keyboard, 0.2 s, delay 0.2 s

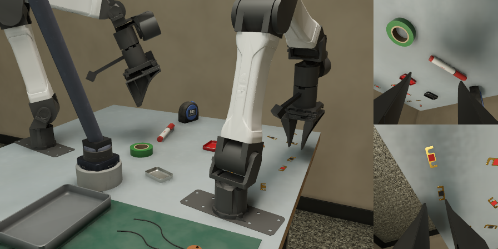R 277 326 849, 6 99 9, -82 0 58, 29. L -141 250 997, 38 92 -1, -16 7 98, 75. Camera 1173, 0 31 95, 100 0 0

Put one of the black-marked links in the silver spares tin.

R> d2 f1 w3 e1 l1 L> d2 r1 w2 i1 e2 l1
